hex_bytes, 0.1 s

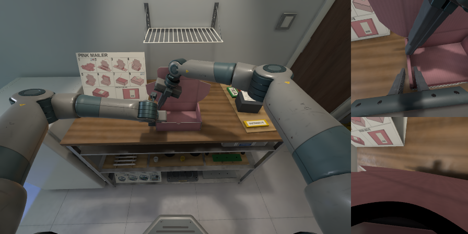R -95 518 554, -42 91 0, 91 42 0, 0. L -106 569 501, -1 83 56, 100 0 1, 30. Base. Head 0 47. Camera 604, 0 73 68, 100 0 0

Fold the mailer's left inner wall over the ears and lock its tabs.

800800800800800800FFF800800800800800800C47806802802800800
